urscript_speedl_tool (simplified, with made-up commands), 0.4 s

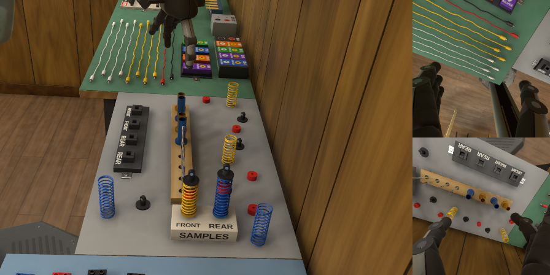R -35 382 929, 0 100 1, -47 -1 88, 102, tips 0 -61 146, 23 103 129, 0 58 147, -23 103 129. L -220 372 1343, 0 100 0, 37 0 -93, 126, tips 0 76 145, 23 -74 147, 0 -74 147, -23 -74 147. Base. Camera 1451, 5 55 83, 100 -8 0

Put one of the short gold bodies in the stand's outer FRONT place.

right: speedl(in_tool([-0.018, 0.002, 0.069, -0.04, 0.01, -0.29]), a=5)
right: rq_move(100)
right: set_thumb([0.000, 0.019, -0.001])
right: set_index([0.000, 0.000, 0.000])
right: set_middle([0.000, -0.033, -0.002])
right: set_ring([0.000, 0.000, 0.000])
left: speedl(in_tool([0.000, 0.000, 0.000, 0.00, 0.00, 0.00]), a=5)
left: rq_move(0)
left: set_thumb([0.000, 0.000, 0.000])
left: set_index([0.000, 0.000, 0.000])
left: set_middle([0.000, 0.000, 0.000])
left: set_ring([0.000, 0.000, 0.000])
set_base([0.000, 0.000, 0.000])
